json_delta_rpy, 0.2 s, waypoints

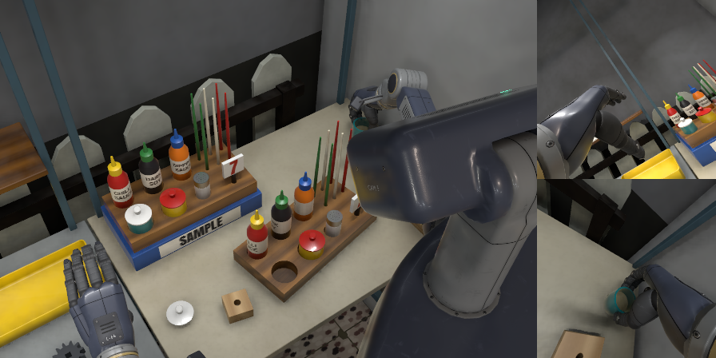R 455 -676 50, 0 0 -100, 87 -50 0, 45, tips 15 12 124, 24 72 126, 6 72 125, -10 40 64, -21 39 58. L 507 79 254, 75 -43 -50, -43 25 -87, 96, tips 15 12 123, 21 -106 124, 4 -106 125, -13 -107 122, -28 -104 102. Base. Camera 2 336 1070, 39 -54 -75, -81 -59 0

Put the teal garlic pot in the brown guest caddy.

{"right": {"position": {"x": 0.2, "y": 0.0, "z": 0.3}, "grip": 0.31, "thumb": {"thumb_x": 1.0, "thumb_y": 24.0, "thumb_z": -4.0}, "index": {"index_x": -1.0, "index_y": -14.0, "index_z": -3.0}, "middle": {"middle_x": -1.0, "middle_y": -11.0, "middle_z": -3.0}, "ring": {"ring_x": 0.0, "ring_y": 0.0, "ring_z": -3.0}, "little": {"little_x": 1.0, "little_y": 0.0, "little_z": -3.0}}, "left": {"position": {"x": -0.1, "y": 0.3, "z": 0.0}, "thumb": {"thumb_x": 0.0, "thumb_y": -0.1, "thumb_z": 0.0}, "index": {"index_x": 0.0, "index_y": 0.1, "index_z": 0.0}, "middle": {"middle_x": 0.0, "middle_y": 0.1, "middle_z": 0.0}}, "base": {"forward": -0.2, "left": -0.1, "turn_left": 0.0}}
